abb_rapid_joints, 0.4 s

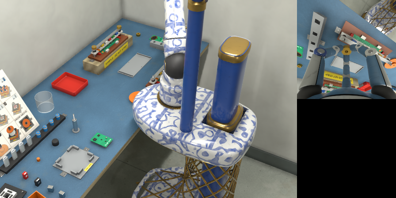R joints 55 40 -10 97 10 45 -159, 285 -433 114, 0 1 -100, 2 100 1, 20, tips 0 -18 146, 16 9 146, -15 8 147. Torso joints 579. Base. Camera -479 1219 1275, 37 -67 -64, -87 -48 0
MoveAbsJ [55.3,39.9,-10.2,97.1,9.9,44.6,-159.4], vmax, fine, tool0;
g_MoveTo 19.8;
Set_thumb [0.0,-18.1,145.9];
Set_index [15.8,8.8,146.3];
Set_middle [-15.3,8.4,146.7];
Set_torso [578.9];
Set_base [0.0,0.0,0.0];

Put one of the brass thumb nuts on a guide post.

MoveAbsJ [57.1,42.4,-9.5,95.3,10.1,43.4,-161.3], vmax, fine, tool0;
g_MoveTo 5.0;
Set_thumb [0.0,-8.3,142.0];
Set_index [2.9,1.7,139.3];
Set_middle [-0.8,0.4,139.0];
Set_base [-0.1,0.1,0.0];
